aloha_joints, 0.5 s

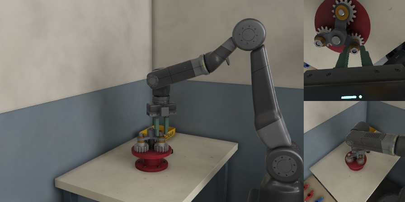R joints -1 25 84 0 71 -128, 520 -59 954, 0 0 -100, -78 -63 0, 26. Torso joints 349. Base. Camera 103 1085 1347, 36 -91 -21, -93 -37 -1
[-0.014, 0.431, 1.466, -0.001, 1.247, -2.238, 0.24, 0.349, 0.000, 0.000, 0.000]

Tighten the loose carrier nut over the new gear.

[-0.013, 0.431, 1.467, -0.001, 1.246, -2.236, 0.00, 0.349, 0.000, 0.000, 0.000]
